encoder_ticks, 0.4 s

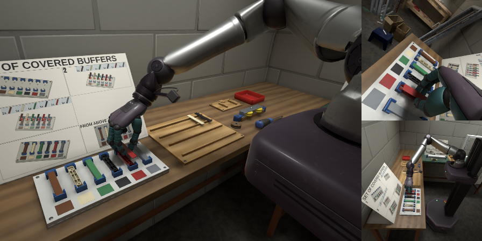R joints 26 79 61 96 -41 32 -62, 473 245 46, 0 4 -100, -12 99 4, 10, tips 15 34 124, 23 58 125, 6 59 125, -10 43 56, -22 42 51. Torso joints 750. Base. Camera -33 405 398, 74 -50 -45, -53 -85 6
2343,2950,2741,3136,1583,2411,1346,10,15,34,124,23,58,125,6,59,125,-10,43,56,-22,42,51,750,0,0,2048

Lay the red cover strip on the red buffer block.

2334,2955,2735,3136,1579,2398,1350,0,16,47,120,23,51,123,6,53,122,-10,42,56,-21,42,51,750,0,0,2048
